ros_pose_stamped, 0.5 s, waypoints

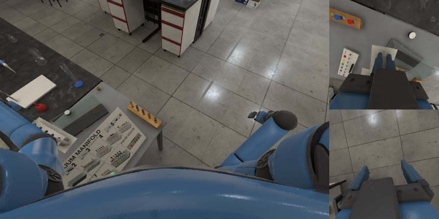R 357 -528 226, 37 -30 -88, -63 -78 1, 94. L 426 686 237, 0 0 -100, 87 -49 0, 14. Base. Camera 96 -3 885, 48 -3 -88, -6 -100 0
right_pose: {position: {x: 0.3573, y: -0.5280, z: 0.2256}, orientation: {x: 0.914, y: -0.323, z: 0.230, w: 0.084}}
right_gripper: {position: 0.0940}
left_pose: {position: {x: 0.4264, y: 0.6857, z: 0.2374}, orientation: {x: -0.865, y: -0.503, z: -0.001, w: 0.000}}
left_gripper: {position: 0.0138}
base: {forward: 0.0000, left: 0.0000, turn_left: 0.000}

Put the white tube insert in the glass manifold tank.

right_pose: {position: {x: 0.3571, y: -0.5287, z: 0.2252}, orientation: {x: 0.914, y: -0.323, z: 0.230, w: 0.083}}
left_pose: {position: {x: 0.4345, y: 0.6615, z: 0.2401}, orientation: {x: -0.726, y: -0.688, z: 0.008, w: 0.000}}
left_gripper: {position: 0.0004}
base: {forward: 0.0000, left: -0.0007, turn_left: -0.001}
